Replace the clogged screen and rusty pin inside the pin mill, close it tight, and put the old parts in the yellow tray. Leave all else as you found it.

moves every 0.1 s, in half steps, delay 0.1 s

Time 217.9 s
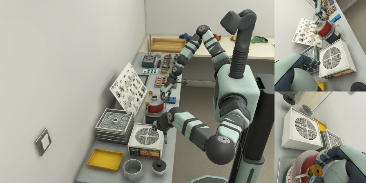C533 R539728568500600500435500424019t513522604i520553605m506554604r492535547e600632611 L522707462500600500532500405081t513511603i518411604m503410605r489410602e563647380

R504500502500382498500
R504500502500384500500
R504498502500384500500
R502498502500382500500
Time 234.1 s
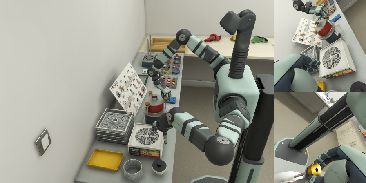C533 R539728567501600500575499434019t512523604i520556605m505553605r492536547e566626579 L522707461500600500532500405081t513511603i518411604m503410605r489410602e563647380

hold
Rt501510498i499495499m500496499
R504498504500504502500t500501500i500499500m500499500
Rt500499500i500501500m500501500
R504500502500506500500
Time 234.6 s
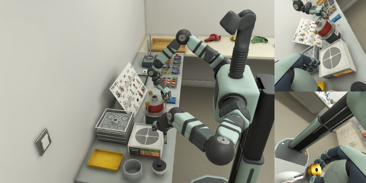C533 R539727567500600500574500433022t512521604i520557605m505554605r492536547e566625580 L522707461500600500532500405081t513511603i518411604m503410605r489410602e563647380

R502500502500516500500t501500500i500501500m500501500
R502500502500530500500t501500500i500501500m500501500
R502500504502564500500t501496500i500505500m500505500e548512575
R504500504502596500500t500494500i500506500m500508500r500499503
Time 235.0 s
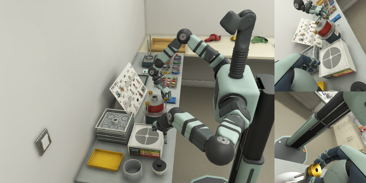C533 R539728567500600500563500422024t512520604i520558605m505556605r492536547e571627588 L522708461500600500532500405081t513511603i518411604m503410605r489410602e563647380

R504500504500612502500t500495500i500504500r500498505
R504500502500616502500t500498500r500498506
R502498498500616500500
R500500498500616500500r500500503
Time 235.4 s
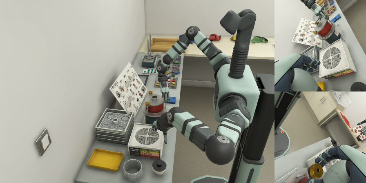C533 R539728568500600501487501401035t512515604i520563605m505563605r492534553e592630607 L522707462500600500532500405081t513511603i518411604m503410605r489410602e563647380

R500500498500616500500e579524542
R502500500500618500500
R502500502502616500500
R500498502502612500500
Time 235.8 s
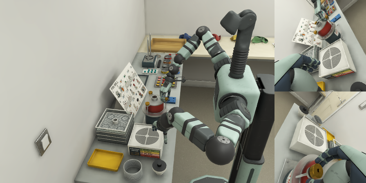C533 R539728568501600500417501444035t512515604i520563605m505563605r492534555e604633612 L522707461500600500532500405081t513511603i518411604m503410605r489410602e563647380

R500498502502596502500
R500498500502578502500
R500498500502570502500
R500498502500568502500e399450402
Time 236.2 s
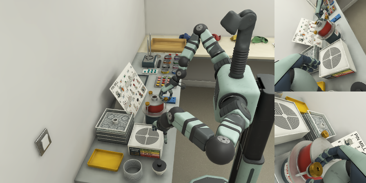C533 R539728568501600501401501512035t512515604i520563605m505563605r492534555e590624601 L522707461500600500532500405081t513511603i518411604m503410605r489410602e563647380

R502498502500566502500
R502496500500566502500
R502496500500566500500
R502496500500576500500
